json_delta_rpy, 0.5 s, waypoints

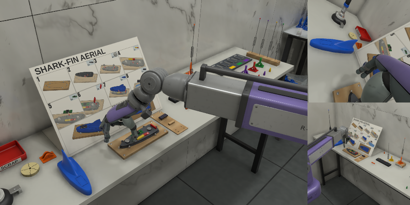R 694 263 66, 0 -1 -100, 79 61 -1, 65, tips 15 7 122, 23 87 123, 6 87 123, -8 31 78, -18 33 70. Base. Camera 161 682 629, 57 -62 -54, -73 -68 0

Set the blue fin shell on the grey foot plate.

{"arm": {"position": {"x": 10.3, "y": 139.1, "z": -0.4}, "rotation": {"roll": 0.9, "pitch": 0.2, "yaw": 39.0}, "grip": 0.67, "thumb": {"thumb_x": -0.9, "thumb_y": 2.0, "thumb_z": 0.0}, "index": {"index_x": 0.9, "index_y": -2.1, "index_z": -0.2}, "middle": {"middle_x": 1.0, "middle_y": -0.7, "middle_z": 0.0}, "ring": {"ring_x": 0.0, "ring_y": -0.5, "ring_z": -0.8}, "little": {"little_x": 0.3, "little_y": 0.2, "little_z": 0.5}}, "base": {"forward": 0.0, "left": -0.1, "turn_left": 0.0}}
